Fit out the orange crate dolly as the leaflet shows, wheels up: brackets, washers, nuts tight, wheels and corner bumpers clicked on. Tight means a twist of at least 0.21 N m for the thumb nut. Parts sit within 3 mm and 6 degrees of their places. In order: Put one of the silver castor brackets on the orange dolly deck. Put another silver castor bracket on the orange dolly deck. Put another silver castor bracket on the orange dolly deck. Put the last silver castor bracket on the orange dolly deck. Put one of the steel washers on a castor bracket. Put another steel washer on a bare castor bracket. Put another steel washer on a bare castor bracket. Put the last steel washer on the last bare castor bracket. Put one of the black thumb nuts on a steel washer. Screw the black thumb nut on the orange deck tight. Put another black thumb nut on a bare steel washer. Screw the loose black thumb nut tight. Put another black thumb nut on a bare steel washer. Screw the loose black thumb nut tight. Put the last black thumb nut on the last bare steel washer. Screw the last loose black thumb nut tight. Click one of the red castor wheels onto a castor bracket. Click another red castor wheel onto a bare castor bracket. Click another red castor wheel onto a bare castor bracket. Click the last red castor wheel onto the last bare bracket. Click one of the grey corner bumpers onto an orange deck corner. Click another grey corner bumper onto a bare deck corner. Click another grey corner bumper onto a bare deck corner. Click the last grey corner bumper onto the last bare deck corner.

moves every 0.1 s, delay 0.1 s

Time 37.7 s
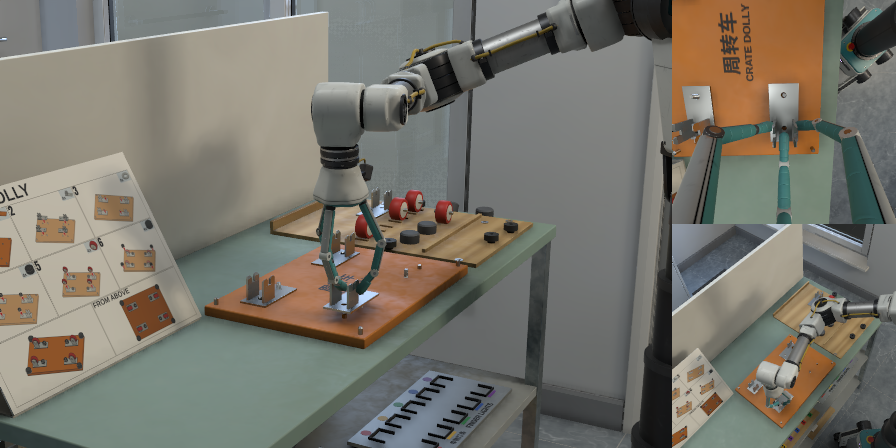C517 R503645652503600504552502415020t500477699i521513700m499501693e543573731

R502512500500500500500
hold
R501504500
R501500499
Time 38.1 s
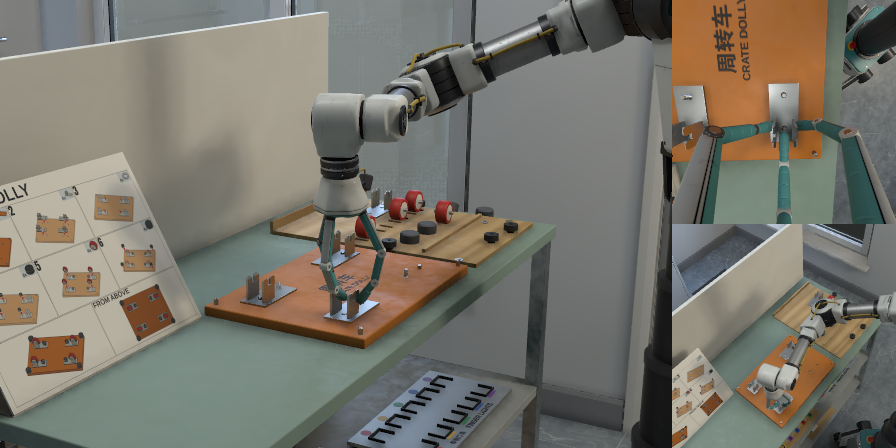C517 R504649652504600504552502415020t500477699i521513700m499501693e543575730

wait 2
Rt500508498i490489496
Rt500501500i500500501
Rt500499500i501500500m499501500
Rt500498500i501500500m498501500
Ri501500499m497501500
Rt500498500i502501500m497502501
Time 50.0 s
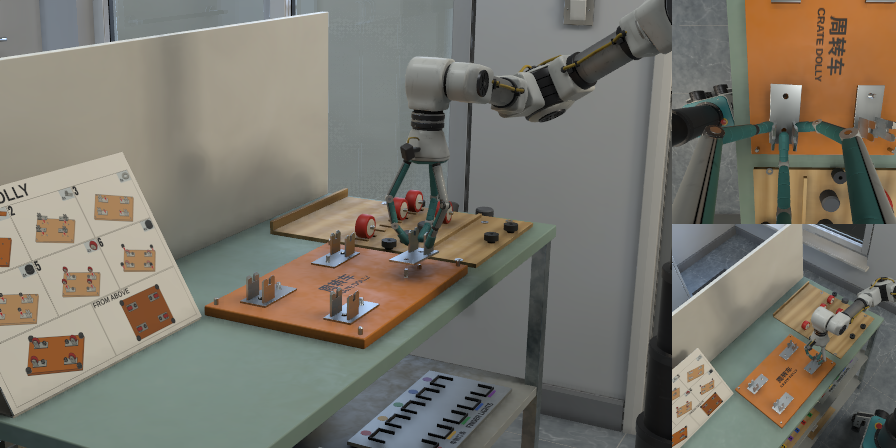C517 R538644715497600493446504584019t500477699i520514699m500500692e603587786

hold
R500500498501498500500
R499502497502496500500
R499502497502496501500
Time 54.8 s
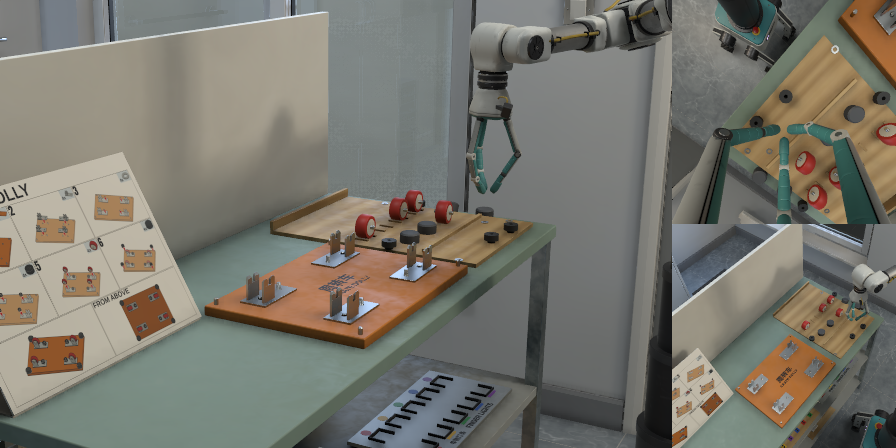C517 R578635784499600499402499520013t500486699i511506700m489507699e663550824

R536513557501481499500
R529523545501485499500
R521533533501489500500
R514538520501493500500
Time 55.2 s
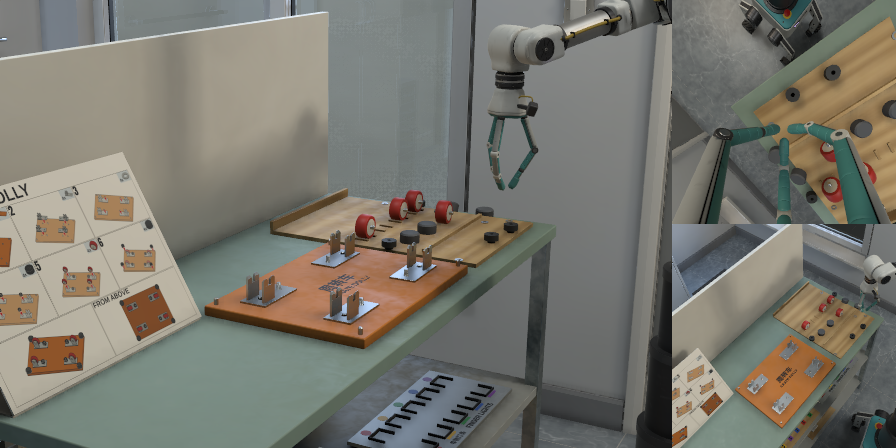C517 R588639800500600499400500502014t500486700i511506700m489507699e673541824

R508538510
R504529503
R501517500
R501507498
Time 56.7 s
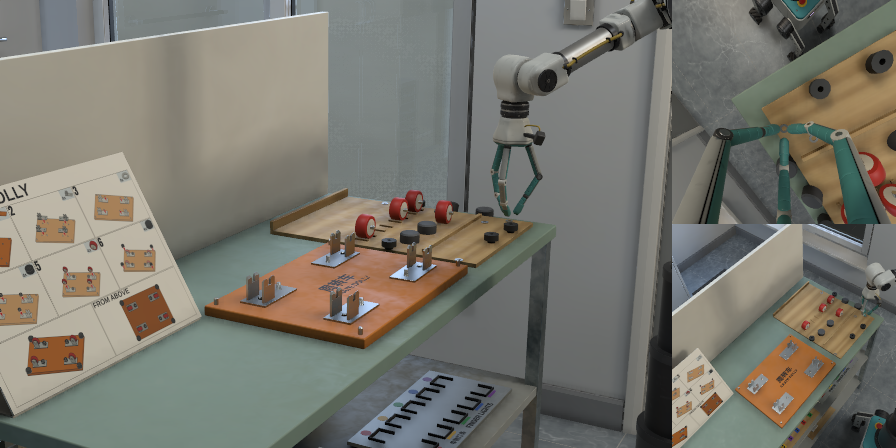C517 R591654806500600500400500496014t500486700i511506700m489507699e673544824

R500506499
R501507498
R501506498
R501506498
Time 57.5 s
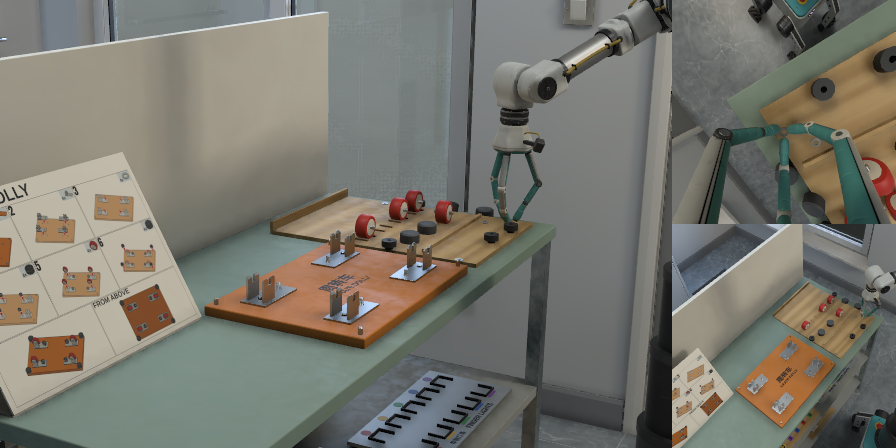C517 R591657806500600500400500496013t500487699i511506699m489507699e672546824

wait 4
R500500499
R500502499t500503500i498499500m501499500
Rt500505500i496498500m503498500
hold
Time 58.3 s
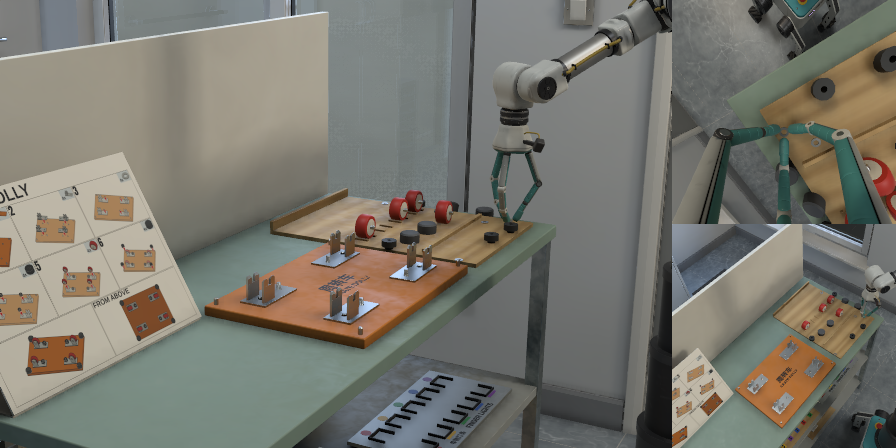C517 R591657806500600500400500496014t500487700i512507699m489507699e672546824

Rt500505500i496498500m503498500
R500502499t500505500i496498500m503498500
Rt500505500i496498500m503498500
Rt500505500i496498500m504498500
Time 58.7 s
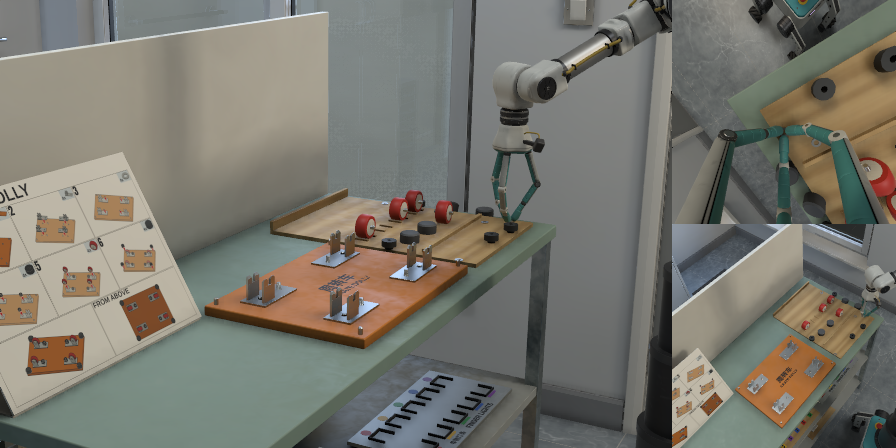C517 R591657806500600500400500496004t500493700i508505699m492504699e672546824

Rt500500499i500499500m500501500
Rt500505498i495497498m505497498
Rt500508497i491495496m509495496
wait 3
R501500498
R501496498
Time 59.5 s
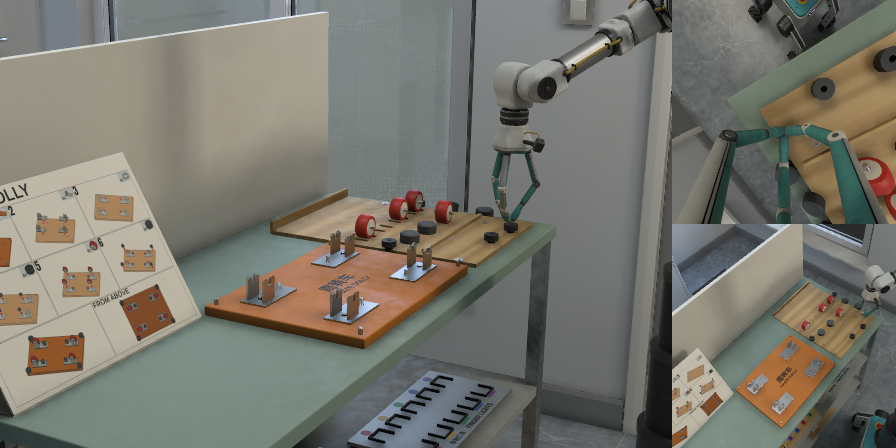C517 R591657806500600500400500496003t500493699i507504699m492504699e672546824

R501490498
R500484499
R500485499
hold
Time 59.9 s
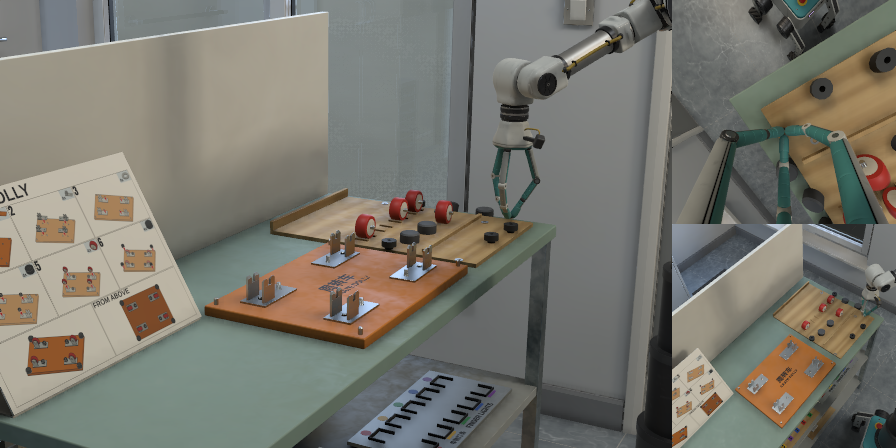C517 R591655806500600500400500496003t500494700i507504699m492504699e673544824

hold
hold
hold
R497490493
R491482486
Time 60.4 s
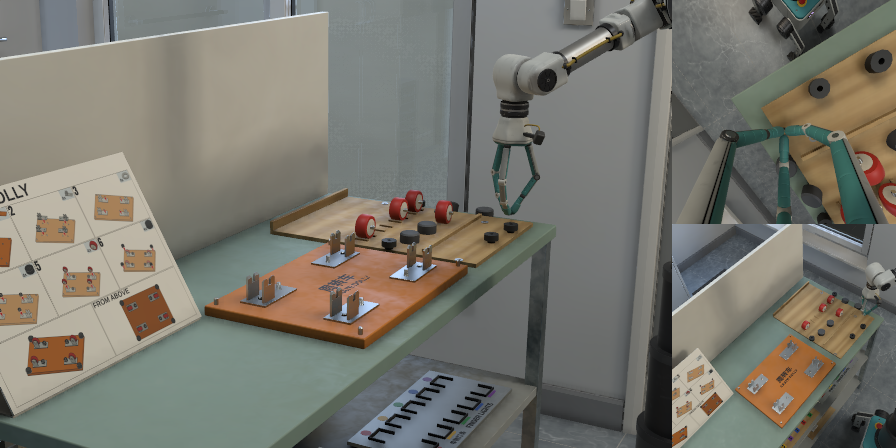C517 R591653806500600500400500496003t500494700i507504699m492504699e673544824

R479480472
R468484458
R459488447
R455491442
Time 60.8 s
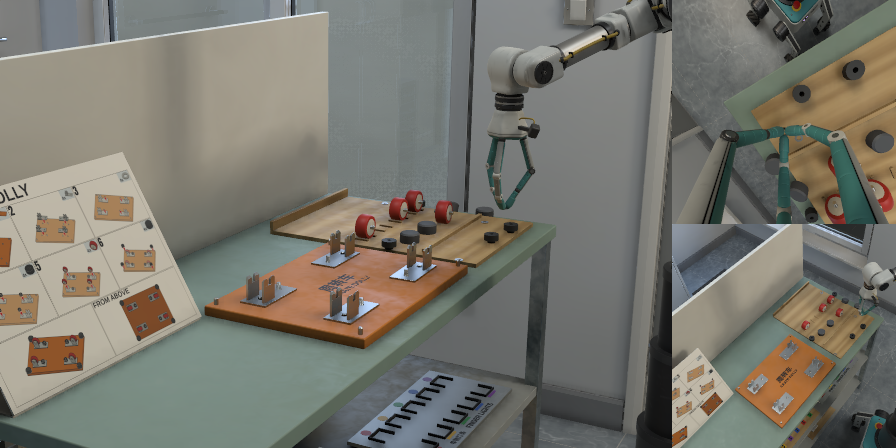C517 R586648799500600500400500496003t500494700i507504699m492504699e669547824

R454491440
R455491438
R457492437e442538483
R459492435
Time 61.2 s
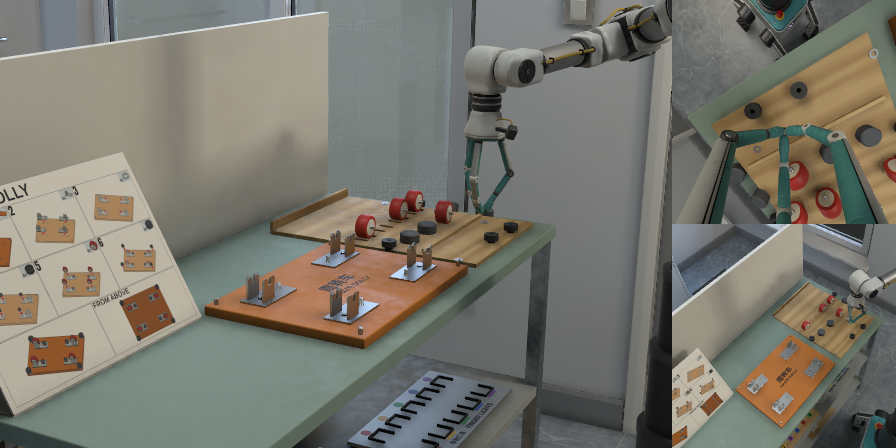C517 R572646780500600500400500496003t500494700i507504699m492505699e653563821

R461492434
R463492433
R465492432
R466492432
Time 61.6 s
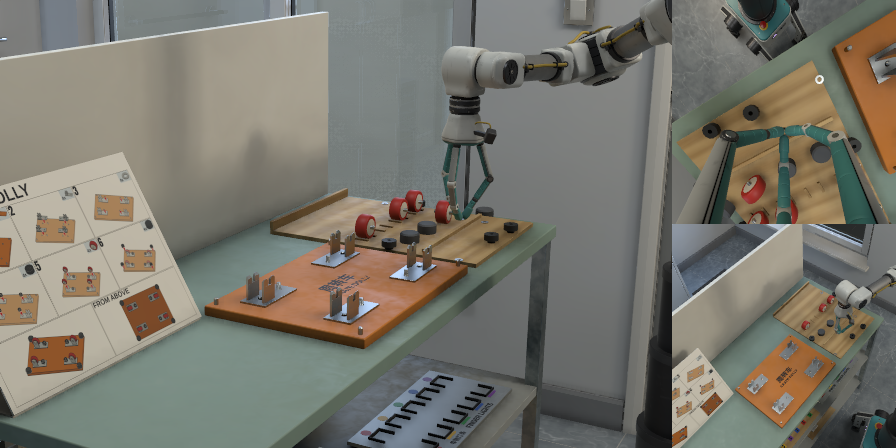C517 R559644760500600500400500496003t500494699i507504699m492505699e633574812

R466492431
R466492431500501501500
R466491431e444509457
R467492431e443495459
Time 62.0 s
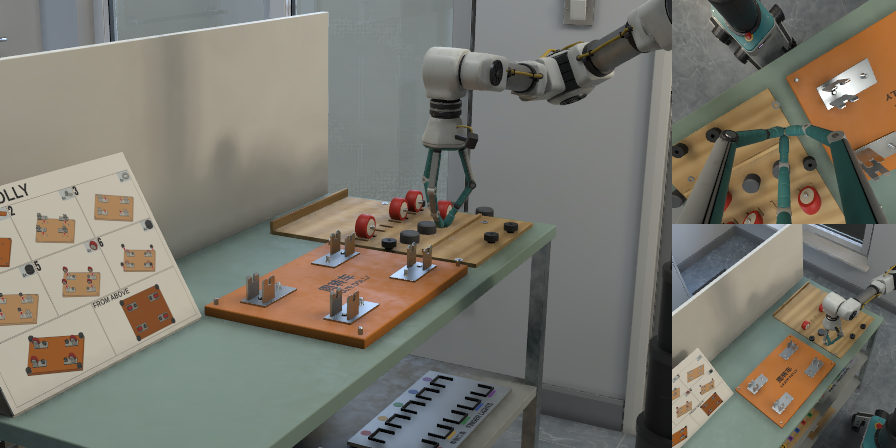C517 R548642738500600500400500496003t500494699i507504699m492505699e614582799

R466492432e444490457
R467494433
R471502440500500500500
R476511450
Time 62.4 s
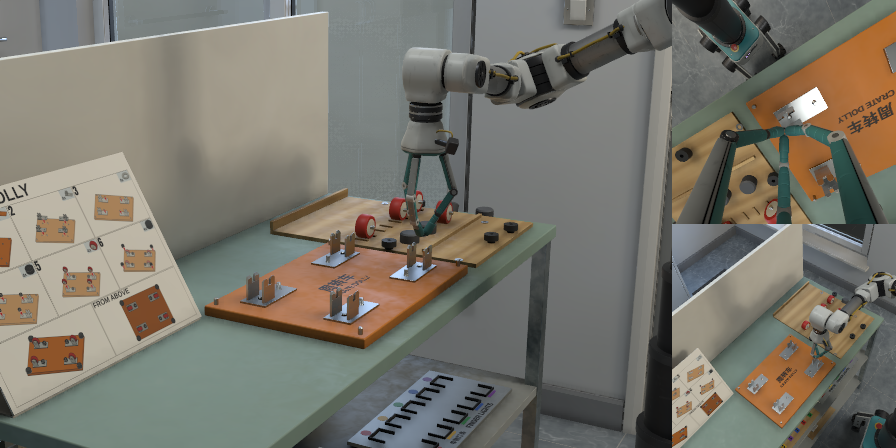C517 R538640716500600500400500497003t500494699i507504699m492505699e596581784

R484520467
R492523481
R497518492
hold
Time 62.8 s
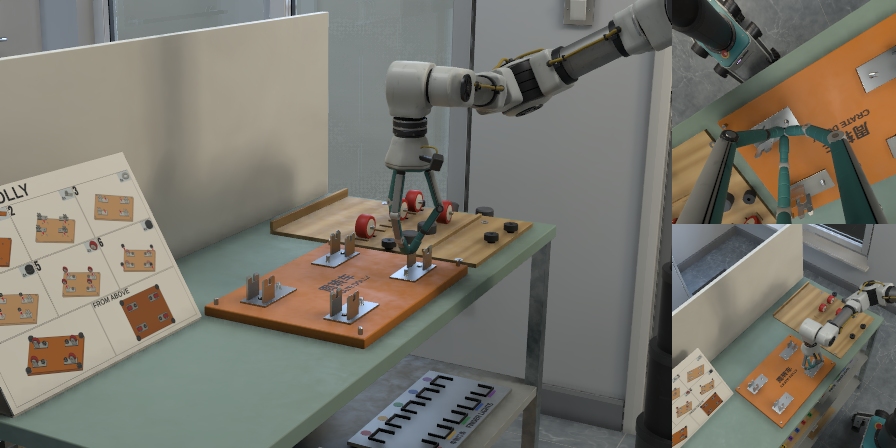C517 R531645703501600501400501497003t500494699i507504699m492505699e589583773

R501504499
hold
hold
hold
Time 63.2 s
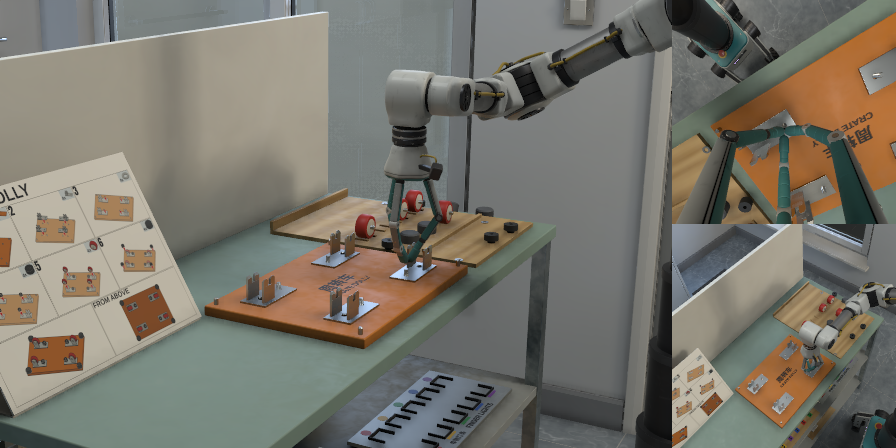C517 R531648703500600500400500497003t500494699i507504699m492505699e590584772

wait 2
R500503499
R500506499
R500509499
R500508499
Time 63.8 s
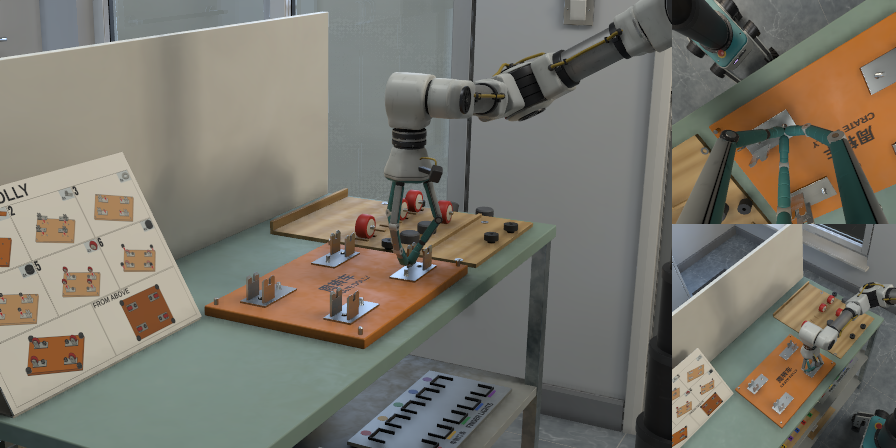C517 R531649703500600500400500497003t500494699i507504699m492505699e590584772

R501507498
R501506498
R501505498
hold
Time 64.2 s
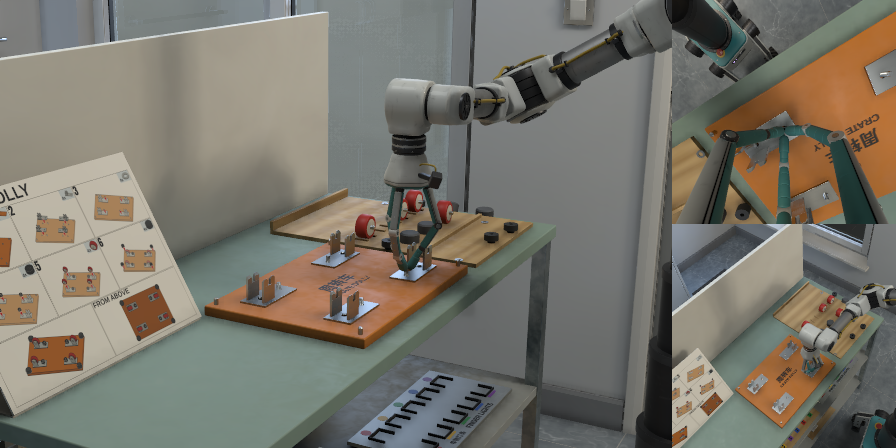C517 R531652703500600500400500497003t500494699i507504700m492505699e590585772

hold
hold
hold
Rt500503498i495496497m505497497
Rt500497499i501500499m499500499
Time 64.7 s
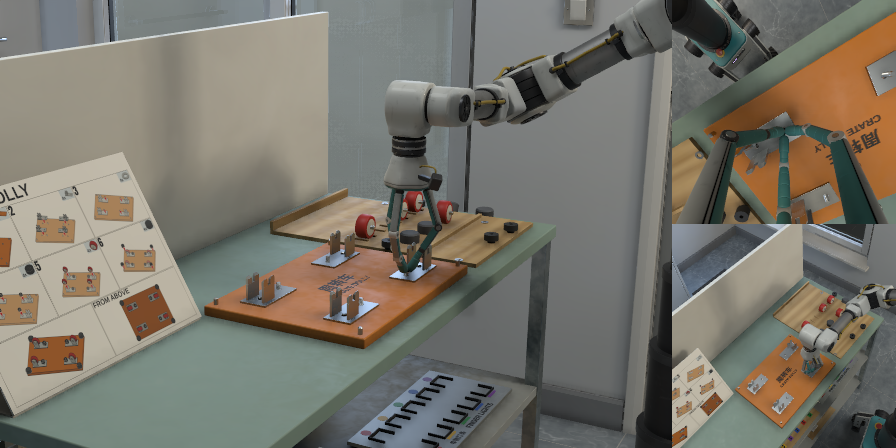C517 R531652703500600500400500497003t500494699i507504699m492505699e590586772

Rt500492500i505503500m495503500
Rt500492501i506504501m494504501
Rm496503501
R501496499i502501500
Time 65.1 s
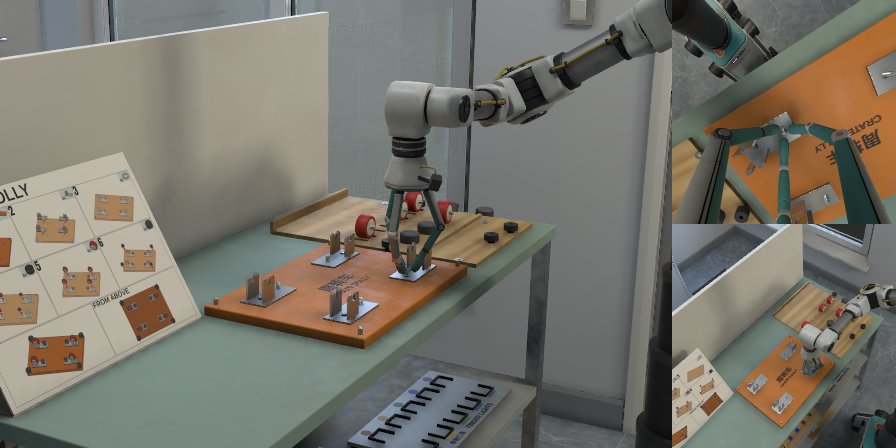C517 R531652703500600500400500497016t500486699i512507699m488507699e591586772

R501486499
R500474502
R500465513
R500462529t500501500i499499500m501499500e504480525
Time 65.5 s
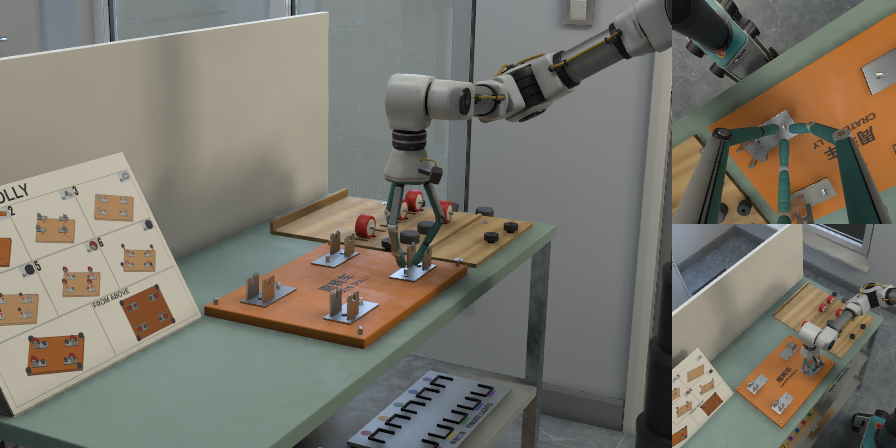C517 R531648703500600500400500497017t500485700i513508699m487508699e590585772

R500471549t500504498i495497498m505497498e514480537
R500482563500500500500t500501500i499499500m501499500e523482543
R500492573t500503499i497498499m503498499
R499496576t500505499i494497498m506496498
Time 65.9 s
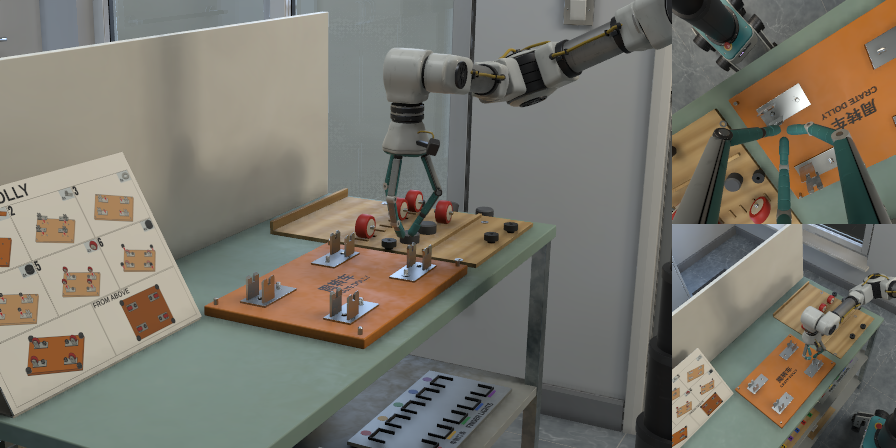C517 R530640719500600500400500497012t500487699i510506699m490506699e593579782

R499498578t500499501i501501501m499501501
R499499578
R499499578
R499499577t500499500
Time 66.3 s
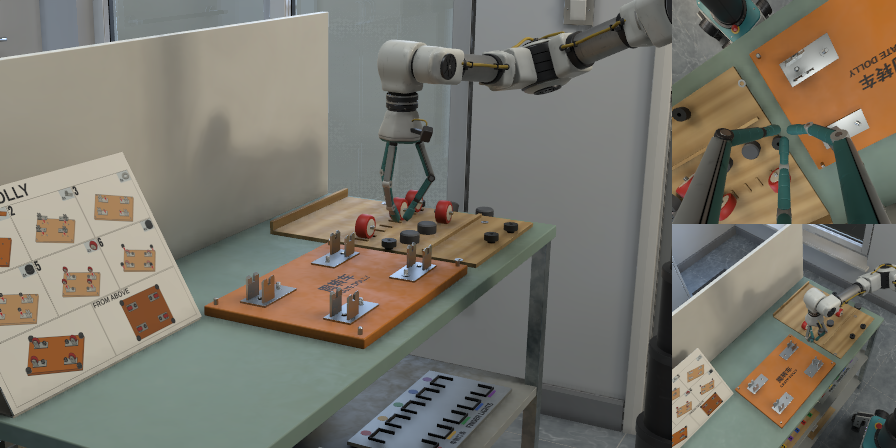C517 R529639744500600500400500497012t500487700i511506699m490506700e603575795

R499498578m499500500
R499498578e526483525
R499498578
R500498578
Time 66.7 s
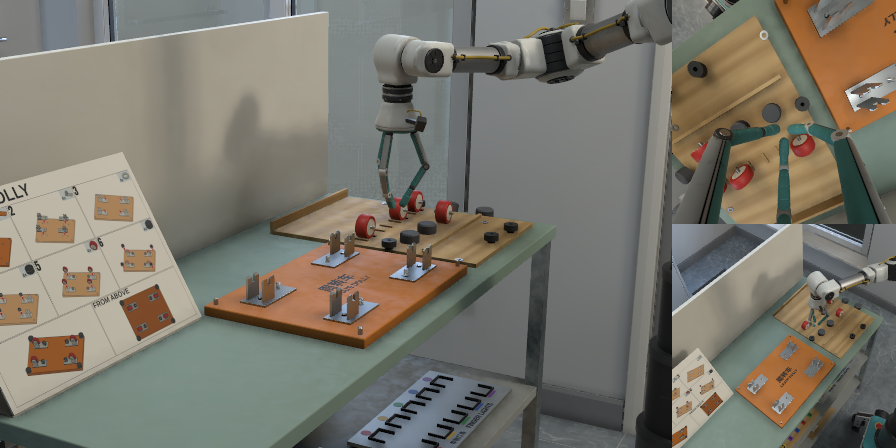C517 R528639769500600500400500497014t500487700i511507700m488507700e612571804

R500498578
R500498578
R499498578
R499498578
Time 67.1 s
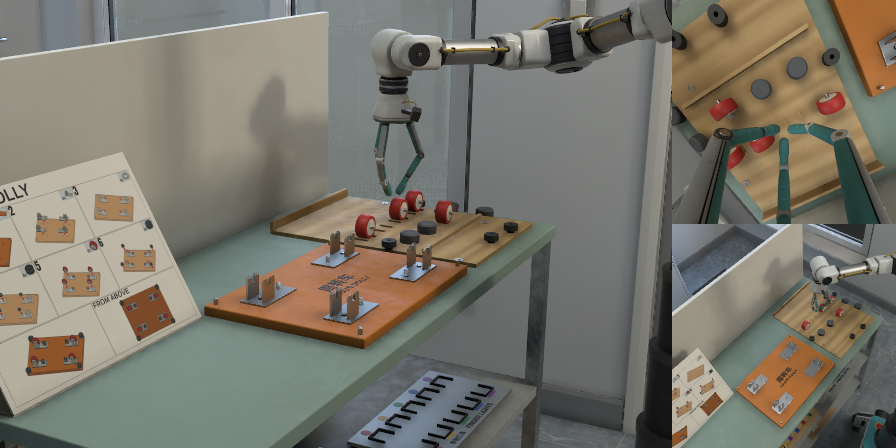C517 R527639794500600500400500497014t500487700i511507700m488507700e618566809

R499498577
R500499577e495488501
R500503575501499501500
R500507571
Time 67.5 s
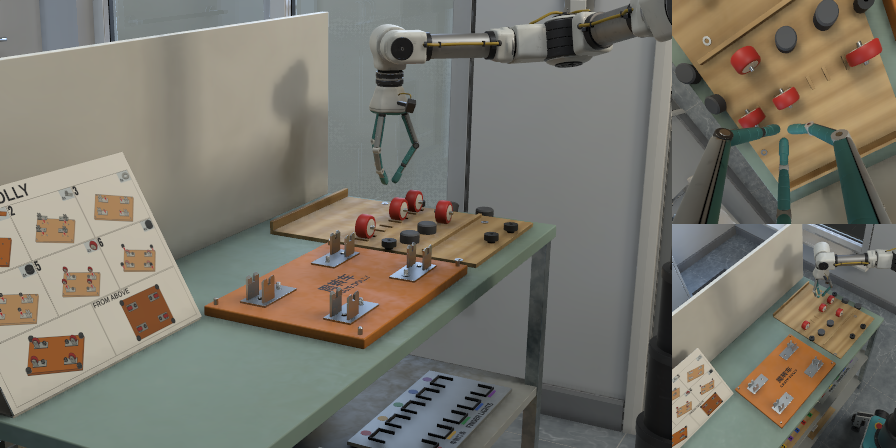C517 R526639820500600499400500497014t500487700i511507700m488507700e618563811

R501518558
R500526543
R501532525501500500500
R501530512
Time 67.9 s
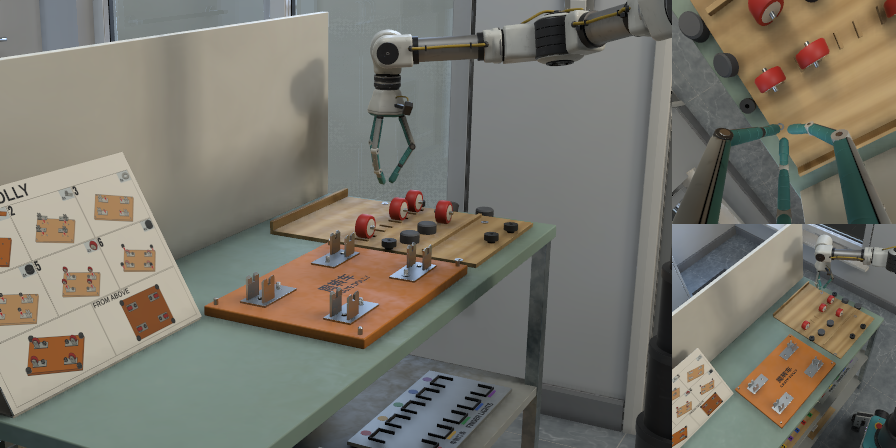C517 R525646838500600499400500496014t500487700i511507700m488507700e613562808

R501521503
hold
hold
R502500498
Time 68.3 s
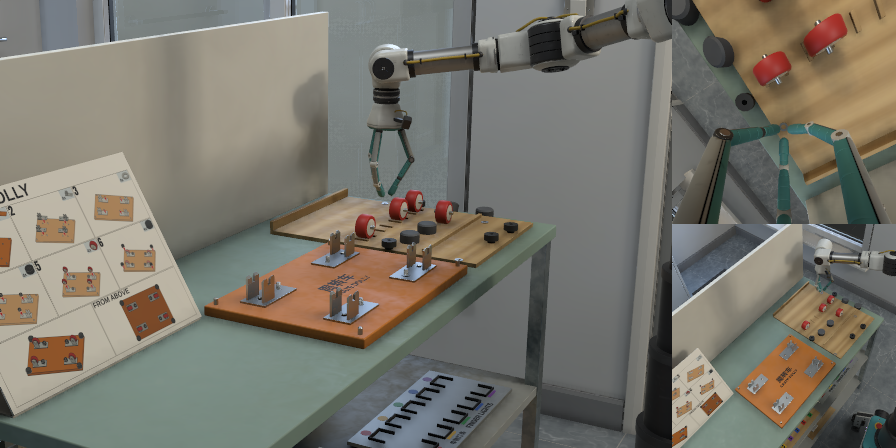C517 R525653841500600500400500496014t500487700i511507700m488507700e610565805

hold
hold
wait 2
R502500498
R502502498
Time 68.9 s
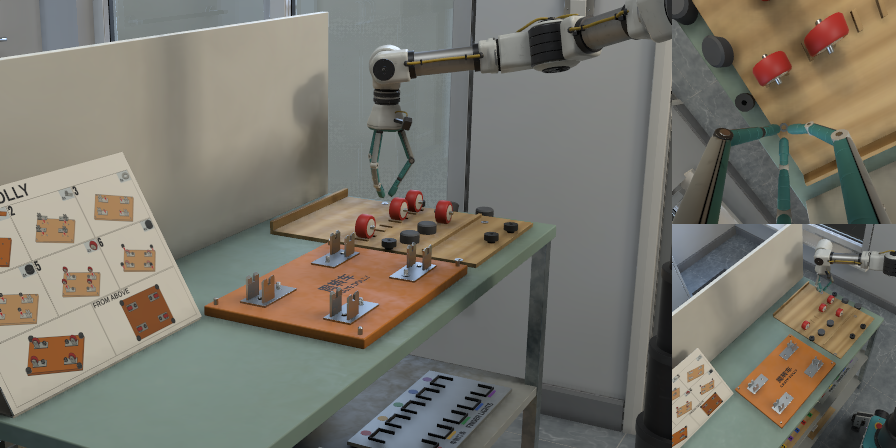C517 R525653841500600500400500496014t500487700i511507700m488507700e610565805

R502504498
R502505497
R501505498
R501505498
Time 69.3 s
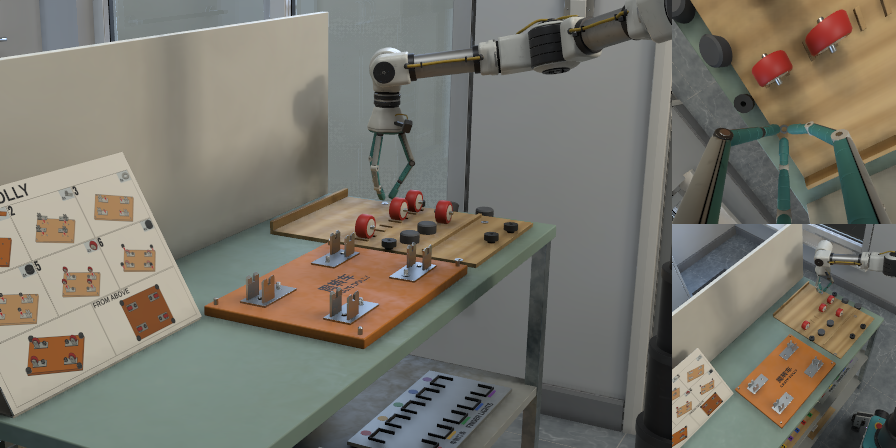C517 R525655840500600500400500496014t500487700i511507700m488507700e610566805

R501505498
R501505498
R501505498
R501505498
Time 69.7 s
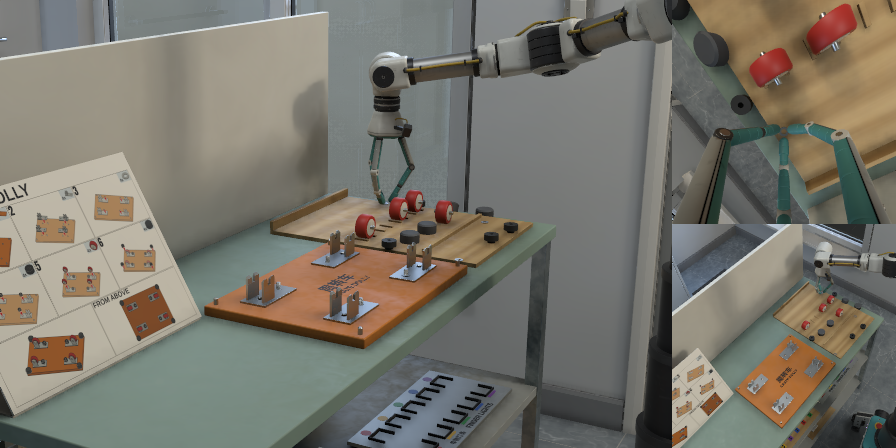C517 R525657840500600500400500496014t500487700i511507700m488507700e610567804

R502505498
R502498498
hold
Ri501500500
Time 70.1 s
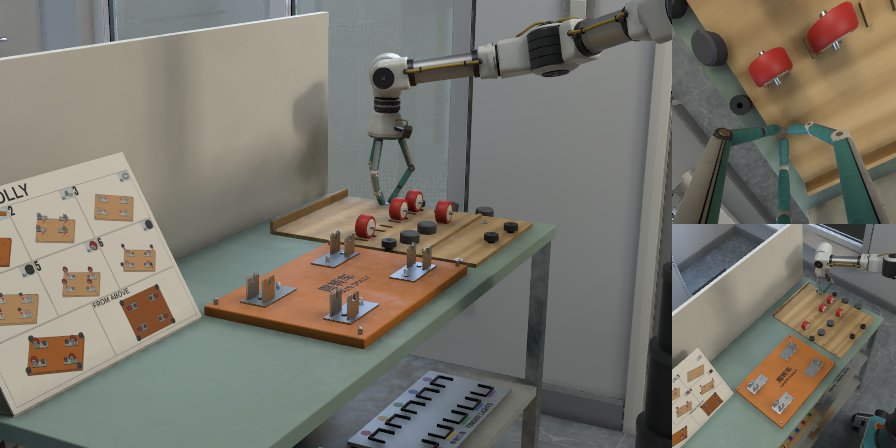C517 R525657840500600500400500496013t500487699i511507699m488507699e609567804

hold
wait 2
R501500499
R502502499t500503500i498499500m503499500
Rt500505500i496498500m504498500
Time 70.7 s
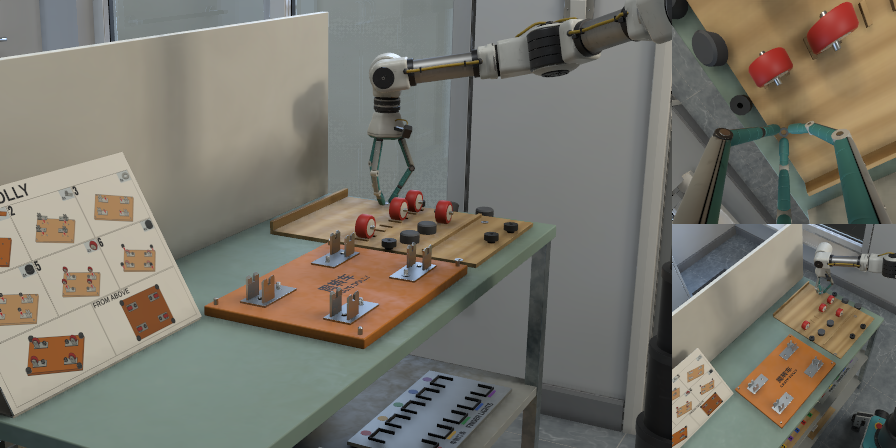C517 R525657840500600500400500496014t500487699i512506699m489507699e610567804

Rt500505500m504497500
R501502498t500505500i496498500m504497500
Rt500505500i496498500m504497500
Rt500505500i496498500m504497500
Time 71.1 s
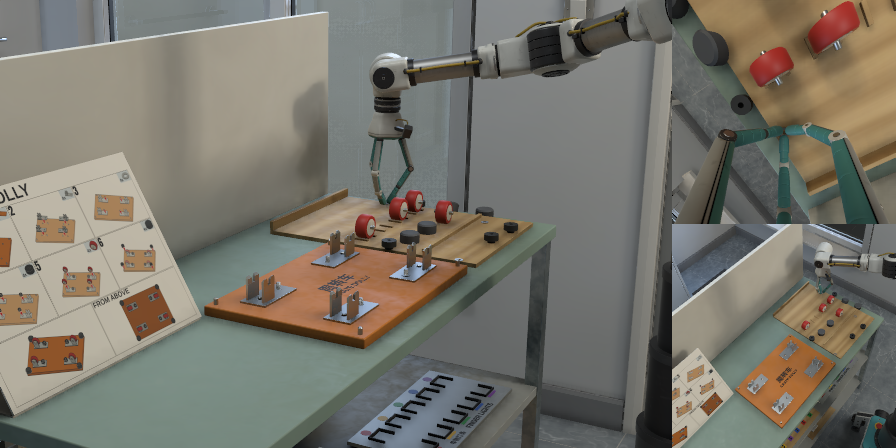C517 R525657841500600500400500496004t500493699i508504699m492504699e609567804

Rt500500499i496498500m505498500
Rt500503499i497499499m503498499
Rt500507497i492496496m508496496
Rt500509497i490495496m510495496
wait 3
R501499498
R501496498
